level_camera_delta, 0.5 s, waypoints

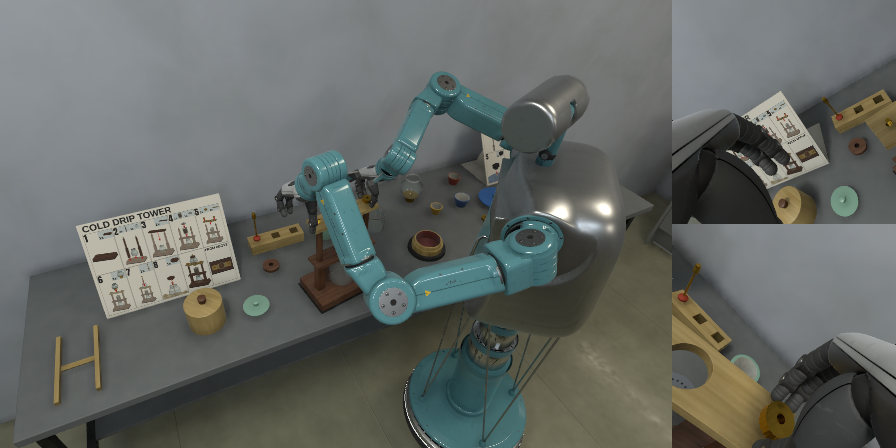R 106 777 1015, 0 100 0, -50 0 87, 36, tips 15 21 124, 22 73 126, 4 73 126. L -75 657 776, 1 100 0, 70 0 -72, 74, tips 15 -2 124, 21 -91 126, 4 -91 125. Base. Camera 1104, 1 65 76, 100 -2 0

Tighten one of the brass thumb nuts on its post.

R500499501500373499501t500499500i500500500m499500500 L500500501500500500501t500500500i500500500m500500500 B500500500
